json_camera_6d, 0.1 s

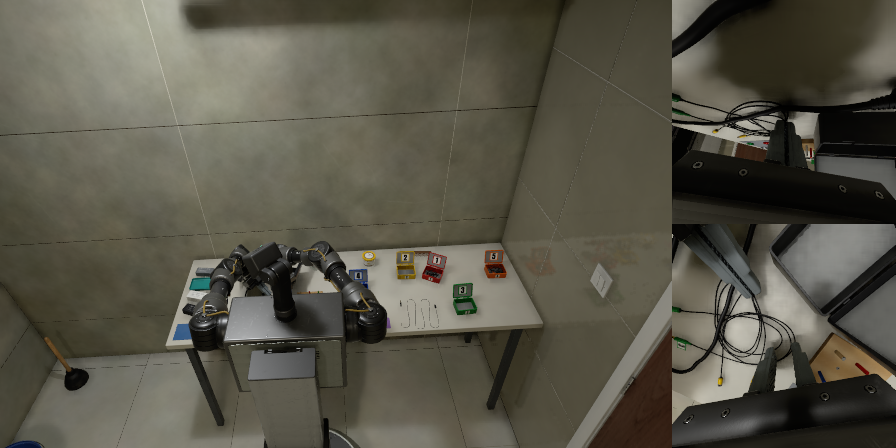R -242 339 1977, -3 75 66, 69 -46 56, 22. L -326 333 2031, 63 75 19, 54 -60 59, 2. Base. Camera 2318, -4 -79 -61
{"right": {"position": [-0.242, 0.339, 1.977], "rotation": [-0.727, -0.470, 0.500, 0.686, -0.464, 0.561], "gripper": 0.022}, "left": {"position": [-0.326, 0.333, 2.031], "rotation": [-0.553, 0.269, 0.788, 0.545, -0.599, 0.587], "gripper": 0.002}, "base": [0.000, 0.000, 0.000]}

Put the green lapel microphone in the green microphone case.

{"right": {"position": [-0.245, 0.339, 1.979], "rotation": [-0.780, -0.440, 0.444, 0.623, -0.491, 0.608], "gripper": 0.012}, "left": {"position": [-0.326, 0.333, 2.031], "rotation": [-0.553, 0.269, 0.788, 0.545, -0.599, 0.587], "gripper": 0.004}, "base": [0.000, 0.000, 0.000]}
